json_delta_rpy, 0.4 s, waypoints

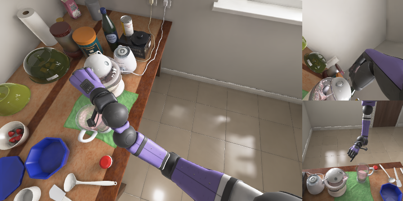R 545 -240 1124, 55 -53 -64, 68 -16 71, 0, tips 22 45 80, 18 50 119, 6 36 86, -9 31 78, -20 32 71. Base. Camera 216 -56 1534, 11 -38 -92, -96 -27 0

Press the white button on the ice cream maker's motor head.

{"done": true}
